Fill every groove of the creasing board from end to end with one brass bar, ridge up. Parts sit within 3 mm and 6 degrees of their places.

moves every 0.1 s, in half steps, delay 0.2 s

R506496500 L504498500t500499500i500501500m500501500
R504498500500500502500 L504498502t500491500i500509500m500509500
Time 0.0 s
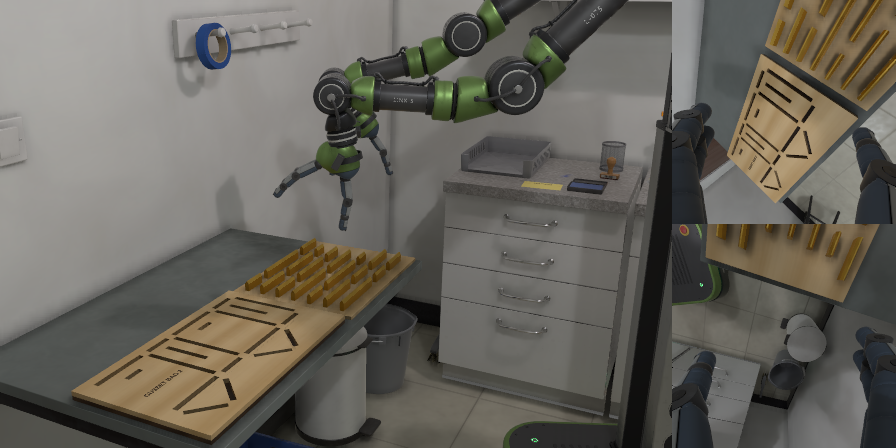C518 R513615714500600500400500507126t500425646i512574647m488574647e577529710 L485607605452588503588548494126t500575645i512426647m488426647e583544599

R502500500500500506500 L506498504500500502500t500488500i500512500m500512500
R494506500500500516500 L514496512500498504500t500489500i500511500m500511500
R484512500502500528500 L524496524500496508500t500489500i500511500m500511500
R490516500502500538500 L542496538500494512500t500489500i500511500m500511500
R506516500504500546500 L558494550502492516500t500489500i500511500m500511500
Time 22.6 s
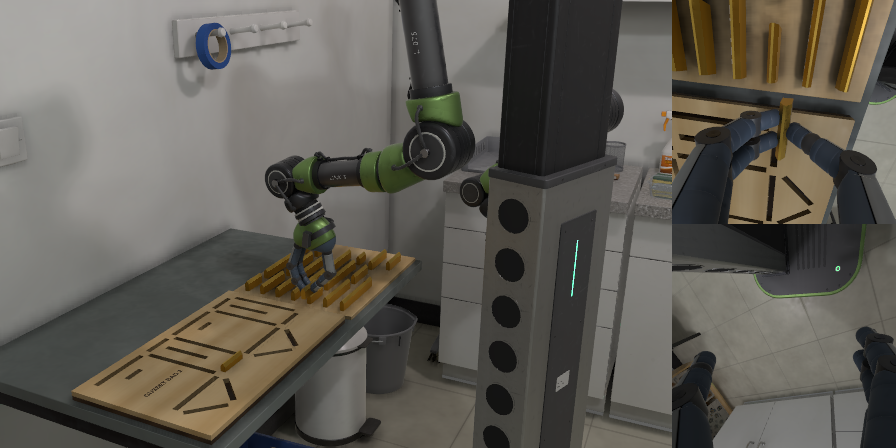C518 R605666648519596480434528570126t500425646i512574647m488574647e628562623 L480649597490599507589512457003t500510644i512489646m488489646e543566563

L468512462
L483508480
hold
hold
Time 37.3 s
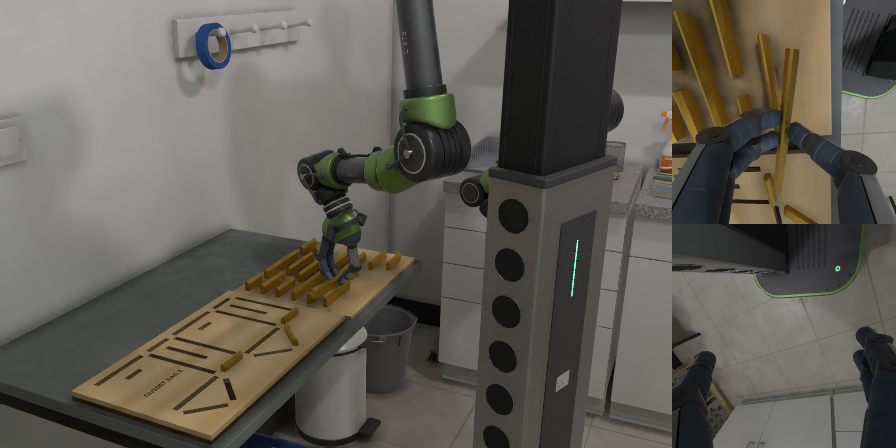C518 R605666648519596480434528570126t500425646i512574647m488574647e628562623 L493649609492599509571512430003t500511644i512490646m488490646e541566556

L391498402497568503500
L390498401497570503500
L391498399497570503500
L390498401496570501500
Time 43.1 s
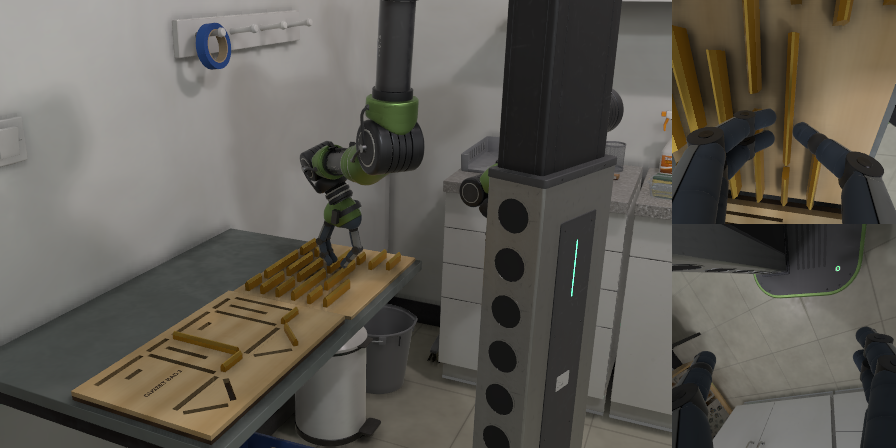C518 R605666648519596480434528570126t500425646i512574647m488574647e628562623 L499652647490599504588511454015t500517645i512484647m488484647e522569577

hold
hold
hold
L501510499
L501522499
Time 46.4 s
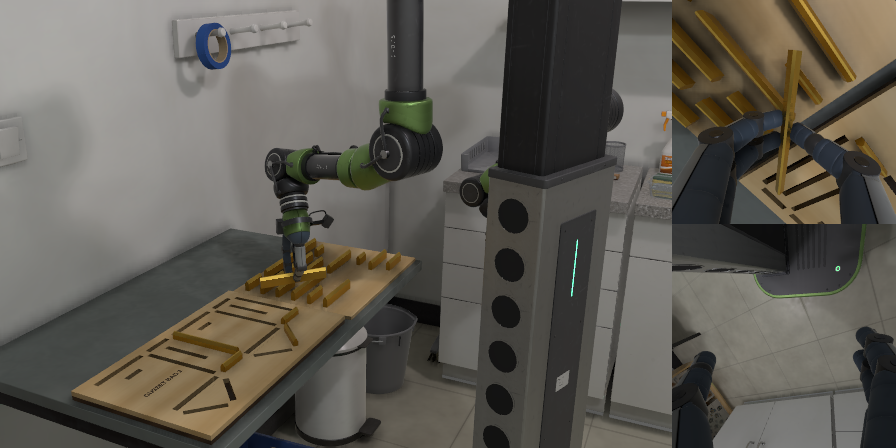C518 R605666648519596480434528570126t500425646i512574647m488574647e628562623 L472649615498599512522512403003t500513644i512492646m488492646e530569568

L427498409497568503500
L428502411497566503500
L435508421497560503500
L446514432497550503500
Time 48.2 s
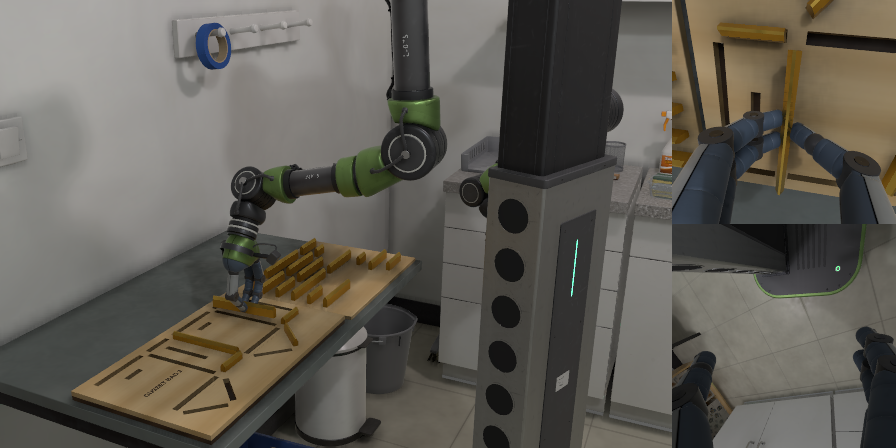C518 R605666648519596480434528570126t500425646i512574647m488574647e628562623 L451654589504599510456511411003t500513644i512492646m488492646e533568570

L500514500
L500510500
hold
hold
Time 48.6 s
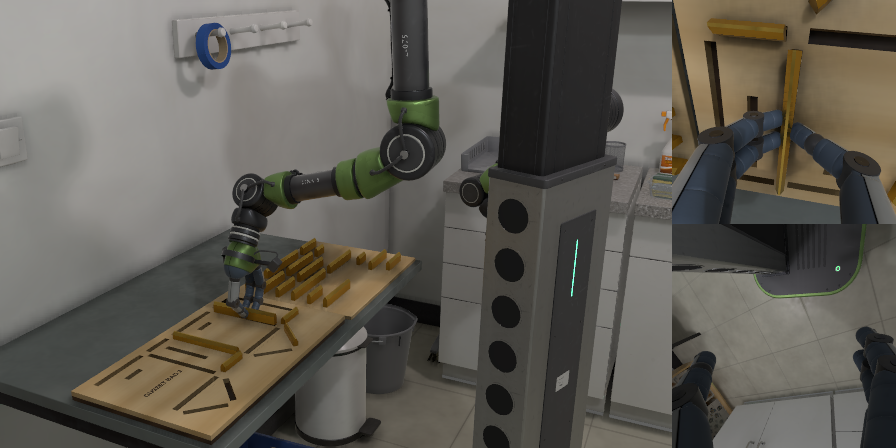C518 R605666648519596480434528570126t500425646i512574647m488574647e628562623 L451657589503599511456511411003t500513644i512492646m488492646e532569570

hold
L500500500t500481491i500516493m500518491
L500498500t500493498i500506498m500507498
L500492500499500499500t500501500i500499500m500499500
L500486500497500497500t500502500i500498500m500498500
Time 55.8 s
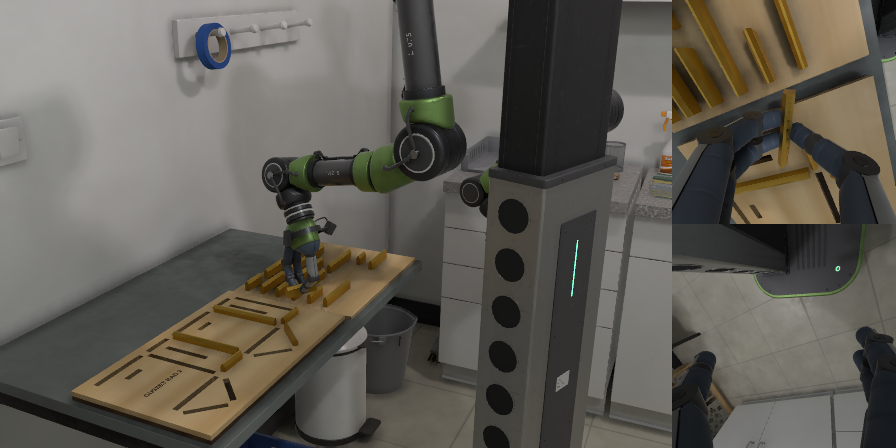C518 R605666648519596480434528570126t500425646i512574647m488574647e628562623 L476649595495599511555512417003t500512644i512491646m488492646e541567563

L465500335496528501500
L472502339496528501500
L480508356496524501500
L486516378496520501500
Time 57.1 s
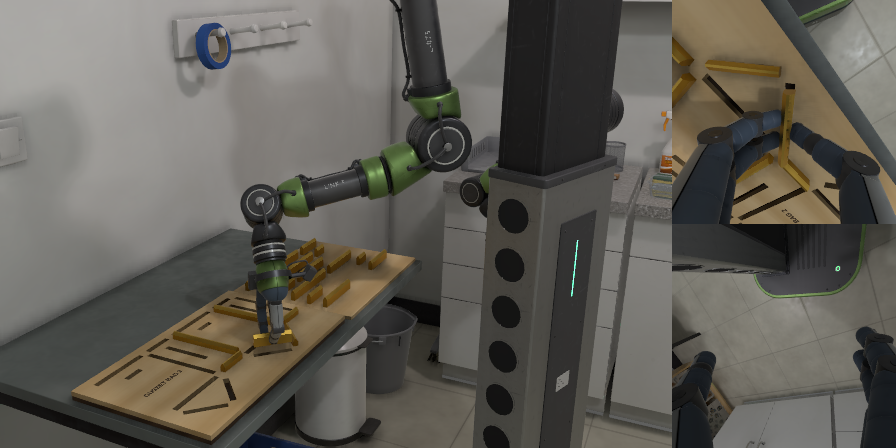C518 R605666647519596480434528570126t500425646i512574647m488574647e628562623 L467652552496599510532511406003t500512644i512492646m488492646e544567577

hold
hold
L501498501
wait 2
L500506500503502500500
L500512503
L500518503506502500500
L500520503
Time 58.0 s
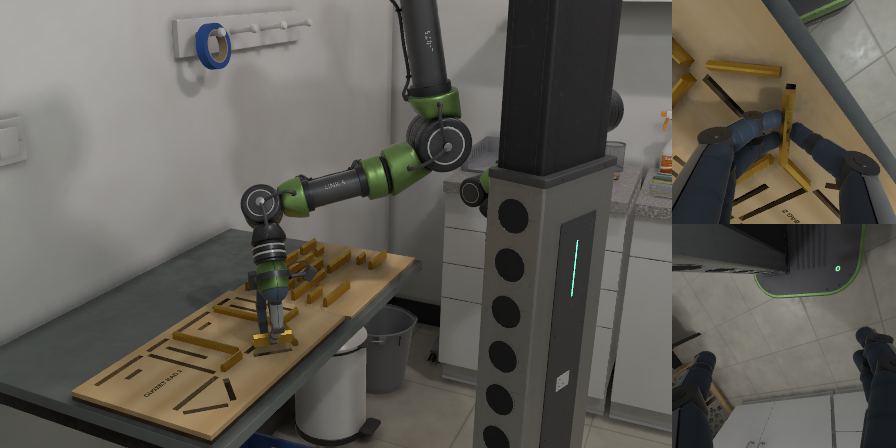C518 R605666647519596480434528570126t500425646i512574647m488574647e628562623 L468653552496599511531512406003t500512644i512492646m488492646e544567577

L500520500
L500518500
L503516500
L503512500
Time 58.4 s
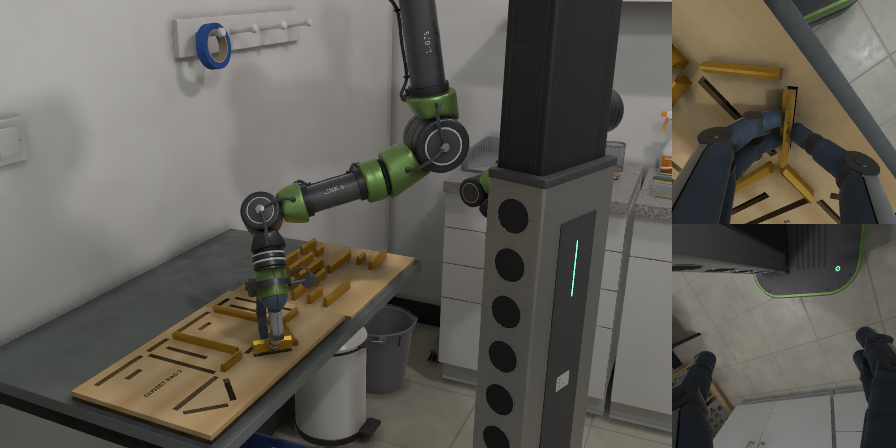C518 R605666647519596480434528570126t500425646i512574647m488574647e628562623 L467656553496599513531513406003t500512644i512492646m488492646e543567577

hold
L500502500
Li500523487
hold
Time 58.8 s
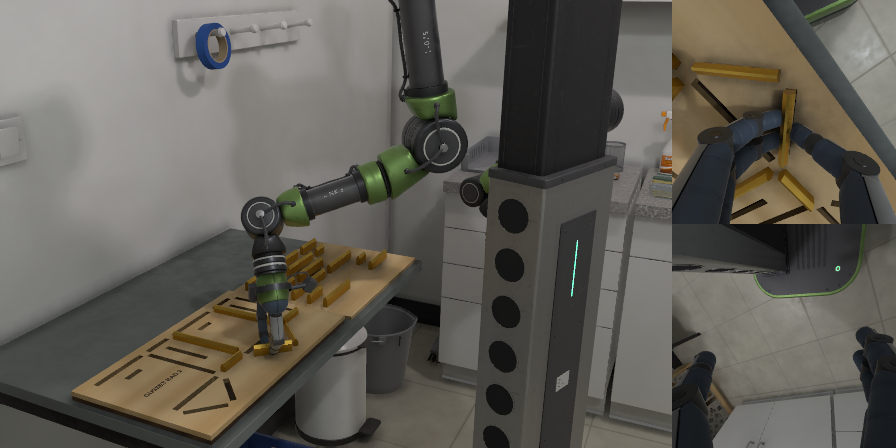C518 R605666647519596480434528570126t500425646i512574647m488574647e628562623 L467658553496599513531513406003t500512644i512492646m488492646e542567577

hold
Lt500487495i500512495m500512495
Lt500499500i500500501m500501500
L500492500t500501500i500499500m500499500
L501486501t500502500i500498500m500497500
L501472501t500502499i500498499m500498499
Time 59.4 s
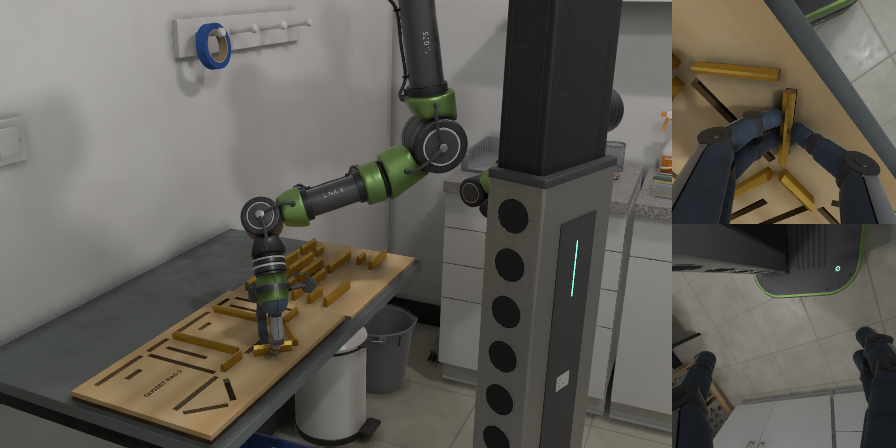C518 R605666647519596480434528570126t500425646i512574647m488574647e628562623 L467657553496599513531513406007t500514645i512490647m488490647e542567577

L501462507499498501500
L504464530499490501500t500501500i500496500m500496500
L507474561500482500500t500500501i500496500
L517484602500468500500t500500501m500496500
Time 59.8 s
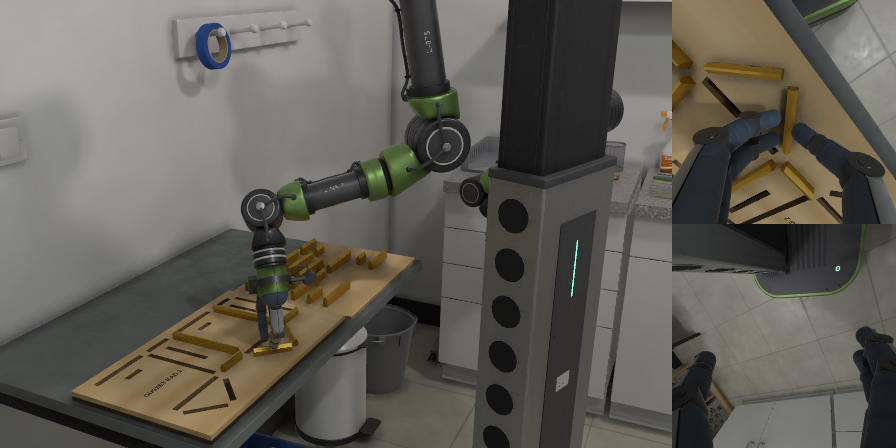C518 R605666647519596480434528570126t500425646i512574647m488574647e628562623 L468653554496599512532513406011t500516644i512488646m488488646e545567577

L527494634500458500500t500501501m500498500
L539498656499450499500
L551500661500448497500
L564498660500446497500
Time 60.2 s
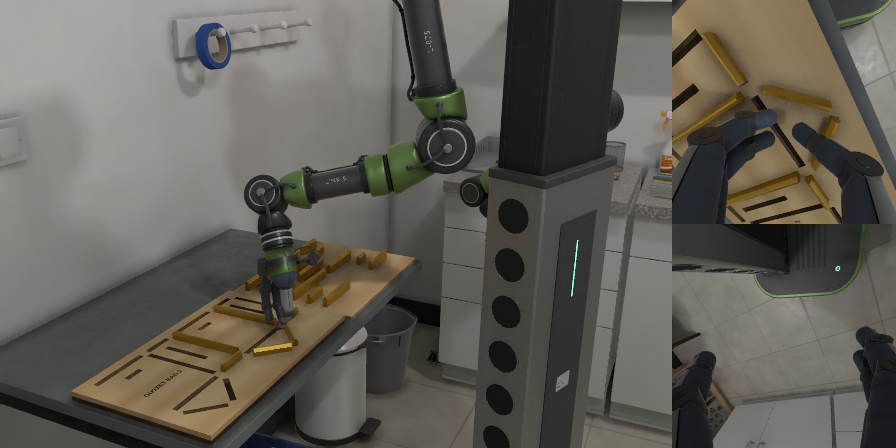C518 R605666648519596480434528570126t500425646i512574647m488574647e628562623 L471651573493599510551513415015t500517645i512485646m488485646e546566570

L573498658500446497500
L585500653501446496500
L592502643501446496500
L590504625501452496500i500499500
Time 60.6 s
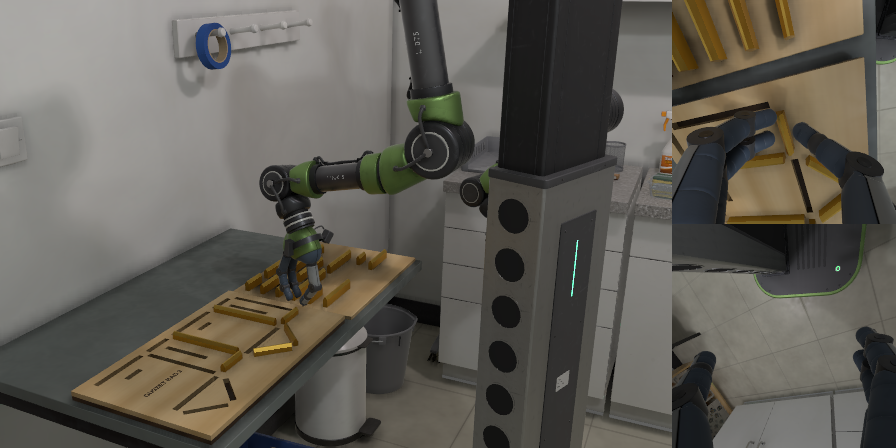C518 R605666648519596480434528570126t500425646i512574647m488574647e628562623 L481651599490599507573512433015t500517645i512485646m488485646e541567561

L581506600501460496500
L561508569503470497500
L540506542
L520504520503490497500
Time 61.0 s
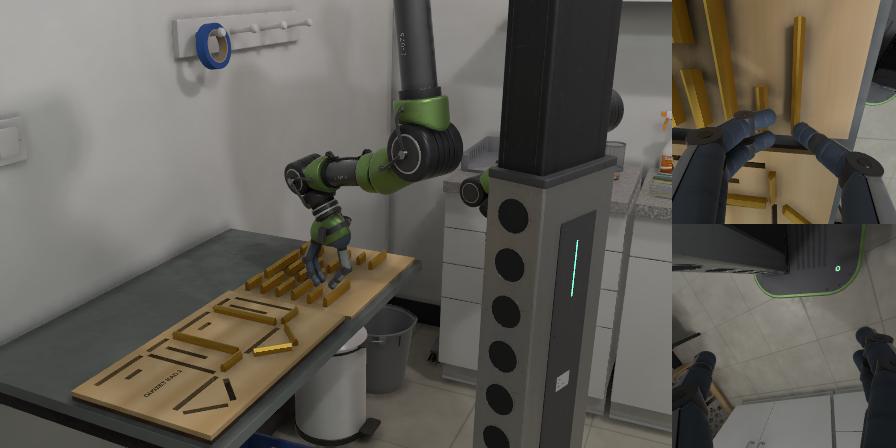C518 R605666648519596480434528570126t500425646i512574647m488574647e628562623 L494652616490599504587511452015t500517645i512484646m488485646e535567559

L508502508
L503502503501498499500
hold
hold
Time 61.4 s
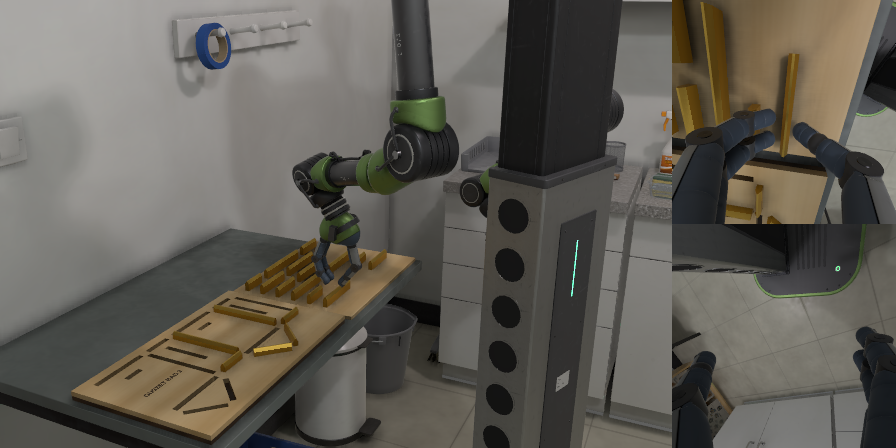C518 R605666648519596480434528570126t500425646i512574647m488574647e628562623 L496652619491599504589510456015t500517645i512484646m488485646e534567559

hold
L500510500
L500522500
L500532500
L500534500t500498500i500502500m500501500
L500528500t500495498i500503499m500503499
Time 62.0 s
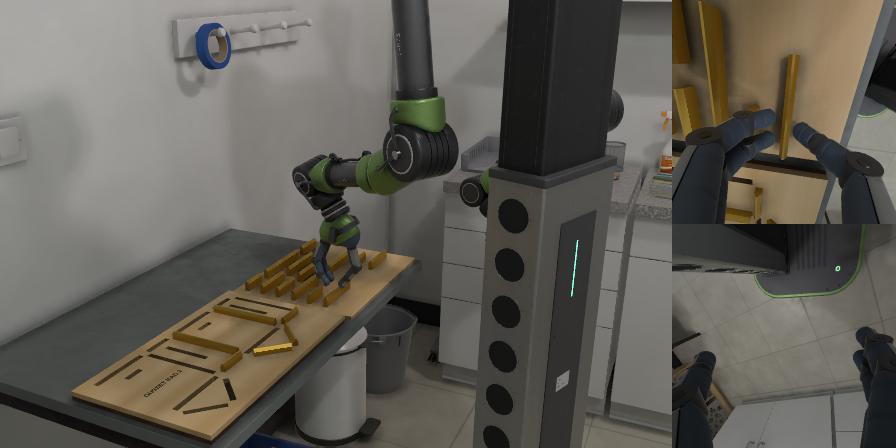C518 R605666648519596480434528570126t500425646i512574647m488574647e628562623 L496654619491599505589510456015t500517645i512484646m488485646e534567559

L501520499t500497500i500502500m500502500
L500512500t500496501i500504501m500503501
Lt500502501i500503501m500503501
L500502500t500503500i500504500m500504500
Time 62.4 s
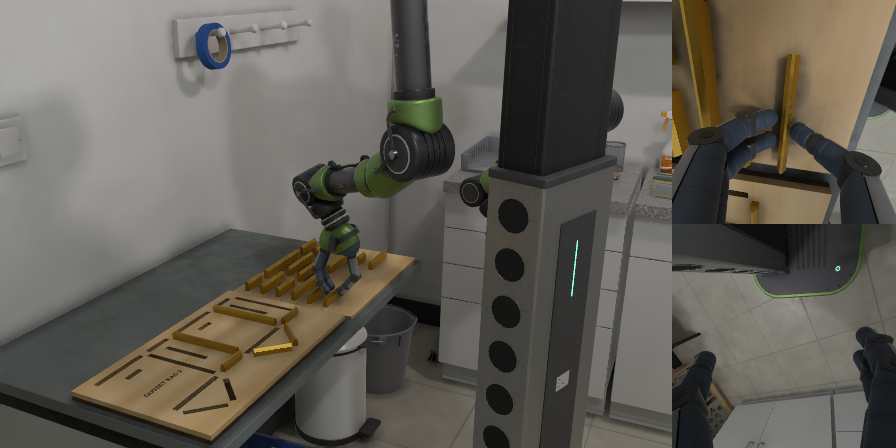C518 R605666648519596480434528570126t500425646i512574647m488574647e628562623 L496659619491599505589510456010t500514645i512486646m488487646e533568561

Li500506500m500505500
Lm500501500
L501498499i500503500m500499500
L501492499t500489496i500508496m500508497
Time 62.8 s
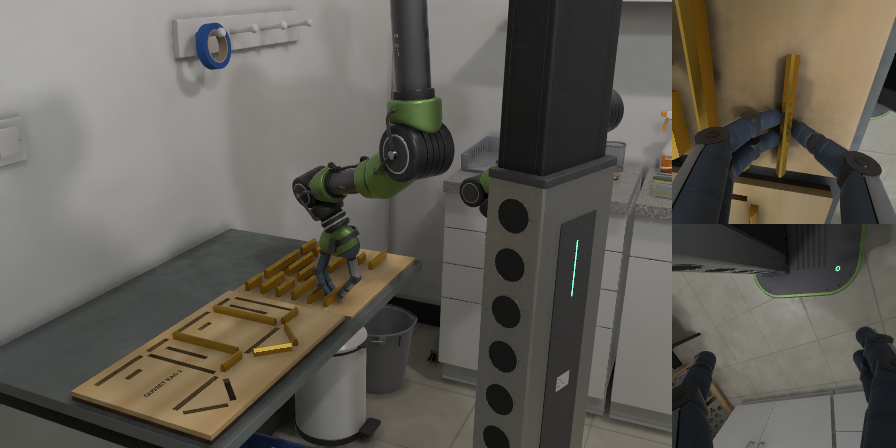C518 R605666648519596480434528570126t500425646i512574647m488574647e628562623 L496659619491599505589510456009t500516645i512490647m488490647e533568561

L501482499t500478489i500516491m500517492
L499460499t500472484i500522487m500522488
L497442494
L484442476t500475486m500521489
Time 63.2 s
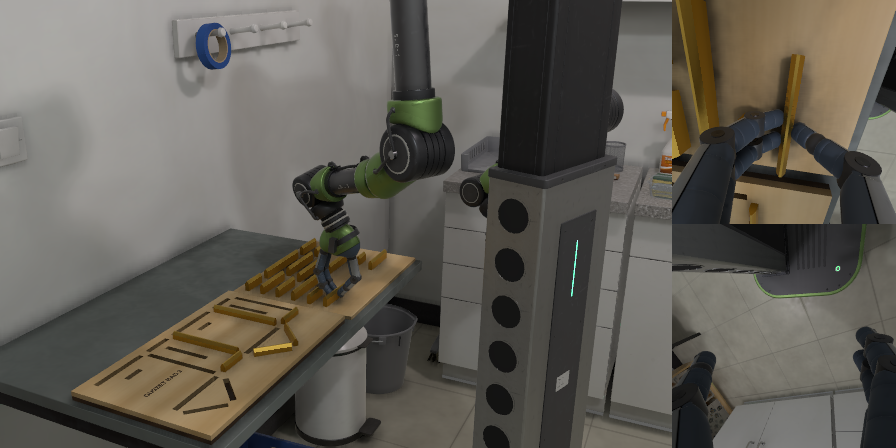C518 R605666648519596480434528570126t500425646i512574647m488574647e628562623 L496658619491599505589510456004t500513644i512492646m488492646e533568560

L470456453
L451474422501500501500
L435488395
L424494378500500503500
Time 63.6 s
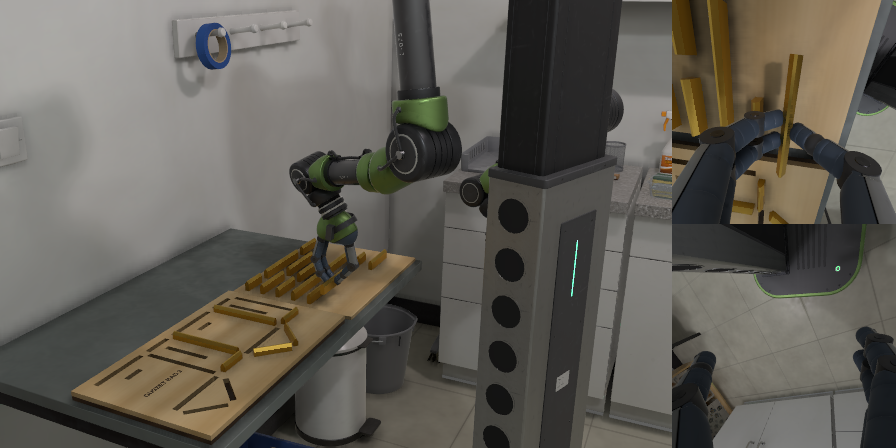C518 R605666648519596480434528570126t500425646i512574647m488574647e628562623 L493650615491599505589510456003t500513643i512492646m488492646e538567558

L418498370500500503500
L418498367
L417500366
L417500366497500500500
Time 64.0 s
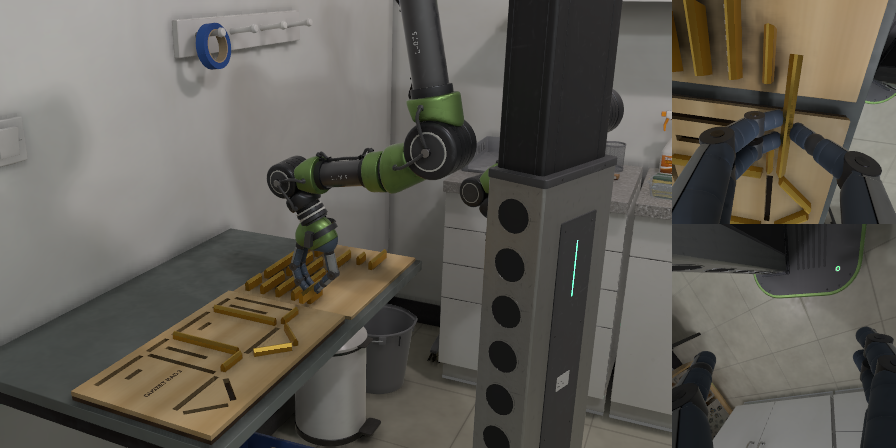C518 R605666647519596480434528570126t500425646i512574647m488574647e628562623 L481649596490599506589512456003t500513643i512492646m488492646e545566564

L418502370496500499500
L425508383
L438514401
L458516429
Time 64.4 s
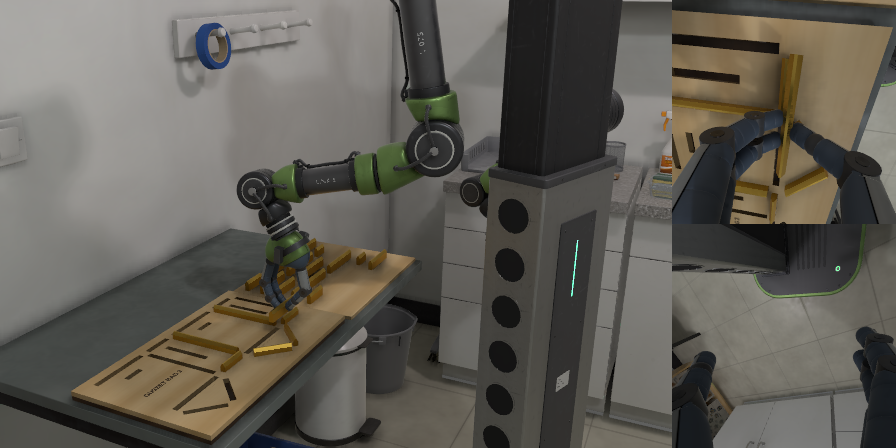C518 R605666648519596480434528570126t500425646i512574647m488574647e628562623 L468649575490599506589511456003t500513643i512492646m488492646e539568573

L473512456497500500500
L487506479
hold
Lt500475487m500522488
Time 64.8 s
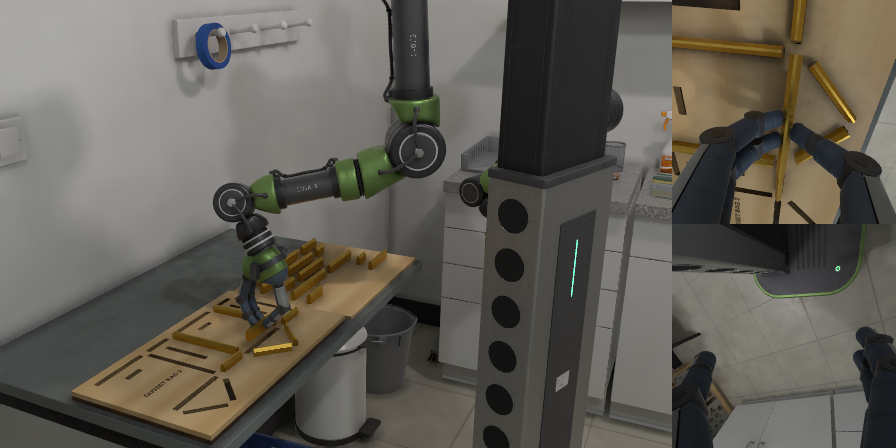C518 R605666647519596480434528570126t500425646i512574647m488574647e628562623 L461652564491599505589511456003t500513643i512492646m488492646e532569574

hold
hold
L500506500501498501500
L500512500
L500518500503496503500
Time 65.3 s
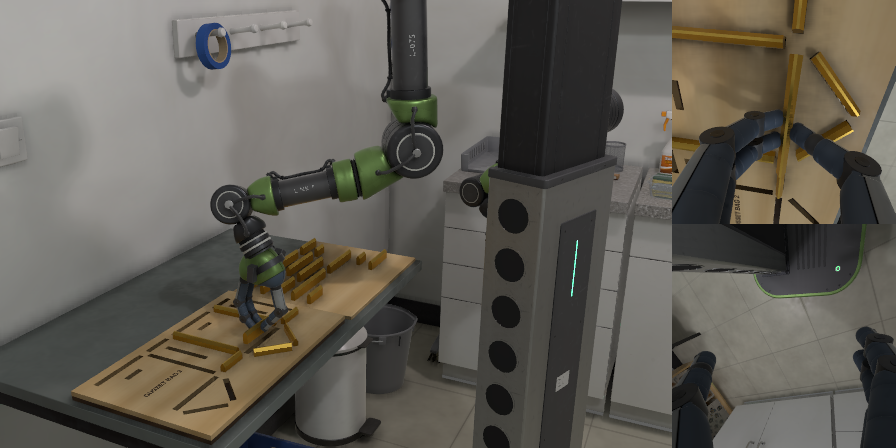C518 R605666647519596480434528570126t500425646i512574647m488574647e628562623 L460652563491599505589510456003t500513644i512492646m488492646e532569574

L500520500
L500520500
L500518500
L501514501
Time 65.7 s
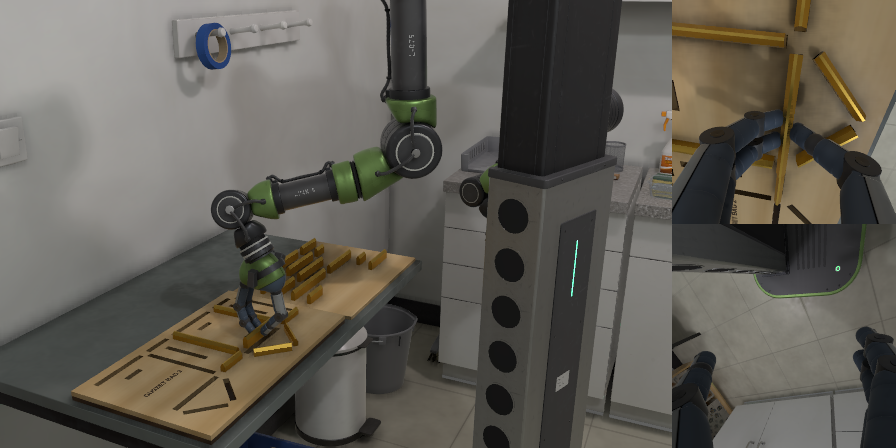C518 R605666647519596480434528570126t500425646i512574647m488574647e628562623 L460655563489599506590512458003t500513644i512492646m488492646e531569574

L501510501
hold
L500502500
hold
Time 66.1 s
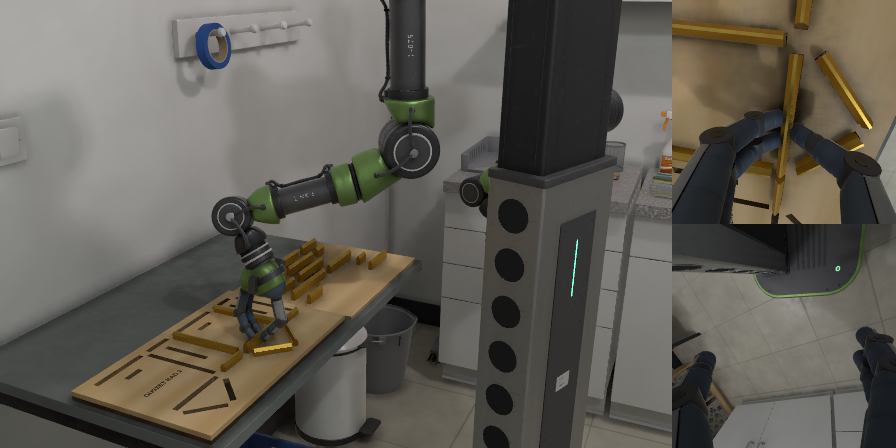C518 R605666647519596480434528570126t500425646i512574647m488574647e628562623 L460658563489599506590512458003t500513644i512492646m488492646e530569574

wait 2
Lt500487495i500511495m500512495
L500496500t500499500i500501500m500501500
L500492500t500501500i500499500m500499500
L501486501t500502500i500498500m500497500
L501472501t500501499i500498499
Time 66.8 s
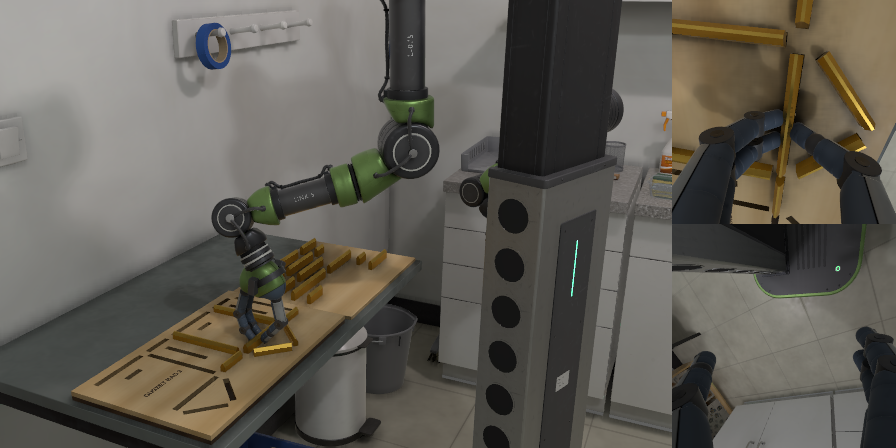C518 R605666647519596480434528570126t500425646i512574647m488574647e628562623 L460658563489599506590512458006t500514644i512491647m488491646e530569574

L504462507497500500500
L511464528t500501500i500494500m500496500
L520472559t500500501m500496500
L531484599t500501501m500496500
